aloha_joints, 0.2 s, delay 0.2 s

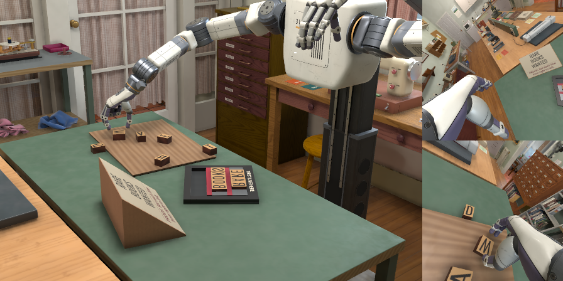R joints 39 70 -57 91 40 -53 64, 556 -499 59, 0 0 -100, 87 -49 0, 51, tips 15 14 124, 24 80 126, 6 80 126, -10 40 66, -22 39 60. L joints 115 70 -72 108 88 -98 37, 478 346 500, 0 0 -100, -100 0 0, 96, tips 15 12 123, 21 -106 124, 4 -106 125, -13 -107 122, -28 -104 102. Torso joints 799. Base. Camera 1408 1172 744, -56 -74 -37, -80 60 1
[2.006, 1.223, -1.250, 1.889, 1.541, -1.710, 0.654, 1.00, 0.015, 0.012, 0.123, 0.021, -0.106, 0.124, 0.004, -0.106, 0.125, -0.013, -0.107, 0.122, -0.028, -0.104, 0.102, 0.678, 1.228, -0.993, 1.595, 0.698, -0.924, 1.109, 0.53, 0.015, 0.014, 0.124, 0.024, 0.080, 0.126, 0.006, 0.080, 0.126, -0.010, 0.040, 0.066, -0.022, 0.039, 0.060, 0.799, 0.000, 0.000, 0.000]

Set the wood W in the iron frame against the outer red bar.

[2.006, 1.223, -1.250, 1.889, 1.541, -1.710, 0.654, 1.00, 0.015, 0.012, 0.123, 0.021, -0.106, 0.124, 0.004, -0.106, 0.125, -0.013, -0.107, 0.122, -0.028, -0.104, 0.102, 0.653, 1.204, -1.001, 1.559, 0.672, -0.884, 1.114, 0.52, 0.015, 0.017, 0.124, 0.024, 0.078, 0.126, 0.006, 0.077, 0.126, -0.010, 0.041, 0.065, -0.021, 0.039, 0.060, 0.799, 0.000, 0.000, 0.000]
